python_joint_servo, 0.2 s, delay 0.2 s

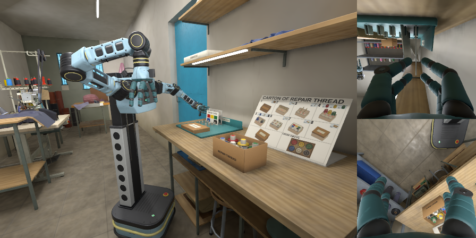R joints 30 114 -11 110 -63 101 104, 335 -440 296, 0 0 -100, 0 100 0, 112, tips 19 -66 131, 19 66 131, -19 66 131, -19 -66 131. L joints 80 83 -130 54 29 83 -38, 442 524 100, 68 -72 -14, 73 69 -2, 17, tips 19 16 131, 19 -16 131, -19 -16 131, -19 16 131. Torso joints 671. Base. Camera 675 -1027 354, -31 93 -20, 95 31 -5
right.servo_j([0.529, 1.984, -0.200, 1.925, -1.102, 1.769, 1.821])
right.gripper.move(0.112)
right.move_thumb(0.019, -0.066, 0.131)
right.move_index(0.019, 0.066, 0.131)
right.move_middle(-0.019, 0.066, 0.131)
right.move_ring(-0.019, -0.066, 0.131)
left.servo_j([1.397, 1.451, -2.267, 0.949, 0.505, 1.444, -0.656])
left.gripper.move(0.017)
left.move_thumb(0.019, 0.016, 0.131)
left.move_index(0.019, -0.016, 0.131)
left.move_middle(-0.019, -0.016, 0.131)
left.move_ring(-0.019, 0.016, 0.131)
torso.move(0.671)
base.move(0.000, 0.000, 0.000)

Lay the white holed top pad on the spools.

left.servo_j([1.400, 1.439, -2.256, 0.984, 0.510, 1.402, -0.658])
left.move_thumb(0.019, 0.017, 0.131)
